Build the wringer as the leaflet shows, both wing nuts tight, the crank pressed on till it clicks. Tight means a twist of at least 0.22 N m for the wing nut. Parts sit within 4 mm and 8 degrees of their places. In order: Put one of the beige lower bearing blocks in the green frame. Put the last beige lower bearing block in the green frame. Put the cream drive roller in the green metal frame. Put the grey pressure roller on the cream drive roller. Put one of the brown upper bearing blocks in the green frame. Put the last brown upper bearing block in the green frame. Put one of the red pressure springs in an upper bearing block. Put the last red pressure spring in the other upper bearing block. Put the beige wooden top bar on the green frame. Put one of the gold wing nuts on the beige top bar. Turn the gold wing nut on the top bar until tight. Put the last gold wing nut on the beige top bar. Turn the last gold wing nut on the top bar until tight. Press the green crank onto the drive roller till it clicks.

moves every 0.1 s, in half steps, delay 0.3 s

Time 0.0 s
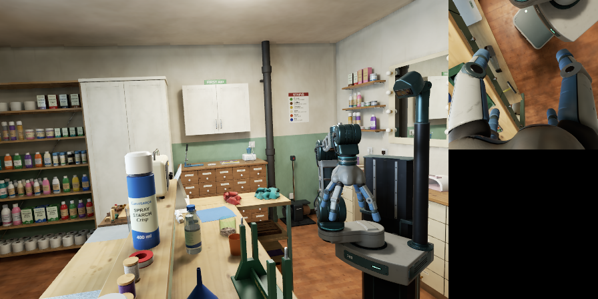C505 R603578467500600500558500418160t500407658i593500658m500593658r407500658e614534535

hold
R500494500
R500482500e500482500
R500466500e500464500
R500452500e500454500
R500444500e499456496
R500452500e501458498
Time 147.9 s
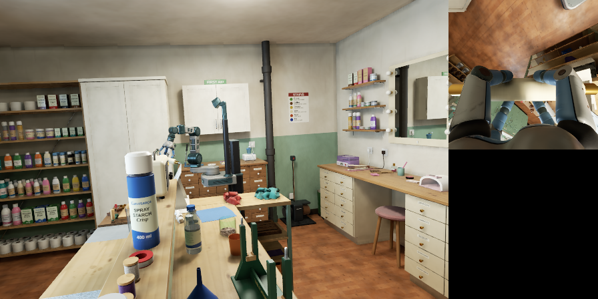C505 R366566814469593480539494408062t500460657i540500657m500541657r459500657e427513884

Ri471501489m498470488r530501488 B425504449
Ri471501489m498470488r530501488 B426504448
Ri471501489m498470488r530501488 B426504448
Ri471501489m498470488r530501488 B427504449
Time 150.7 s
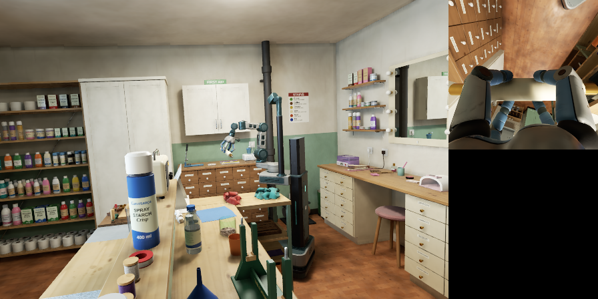C505 R499566885464593507465494406062t500460657i540500657m500541657r459500657e591513894

Ri471501489m498470488r530501488
Ri471501489m498470488r530501487
Ri471501489m498470488r530501487
Ri471501489m498470488r530501487
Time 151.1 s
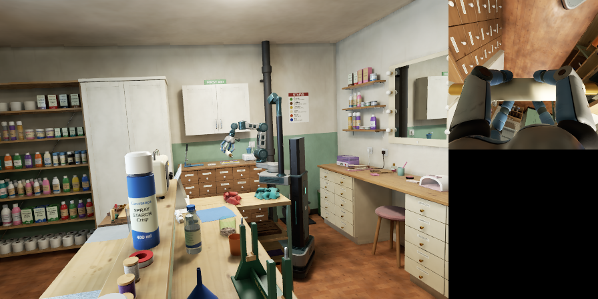C505 R499566886464593507465494407062t500460657i540500657m500541657r459500657e591513895

Ri471501489m497470488r530501487
Ri471501489m497470488r530501487
Ri471501489m497470488r530501487 B497500498
Ri471501489m497470488r530501488 B492500494
Ri471501489m497470488r530501488 B488500490
Ri471501489m497470488r530501487 B484500488
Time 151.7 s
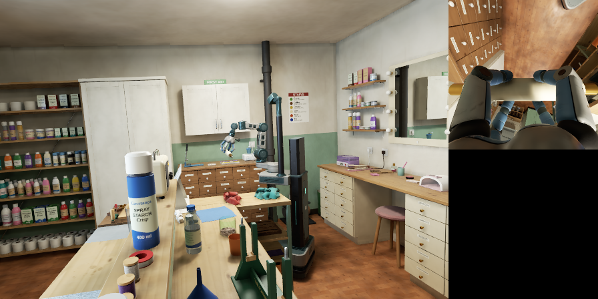C505 R499566886464593507465494407062t500460657i540500657m500541657r459500657e591513895

Ri471501489m497470488r530501487 B480500485
Ri471501489m497470488r530501487 B475500482
Ri471501489m497470488r530501488 B471500478
Ri471501489m497470488r530501488 B467501474
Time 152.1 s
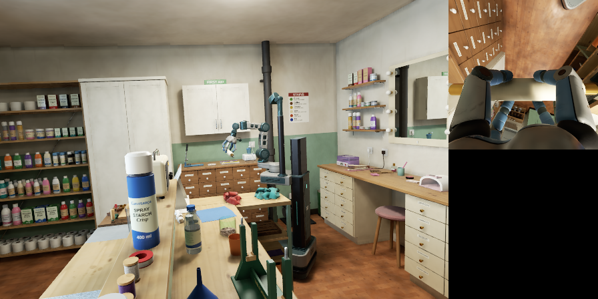C505 R504566887464593508462494408062t500460657i540500657m500541657r459500657e597513893

R502496501i471501489m497470488r530501487 B463501470
Ri471501489m497470488r530501487 B459501468
Ri471501489m497470488r530501487 B456501466
Ri471501489m497470488r530501488 B453502461
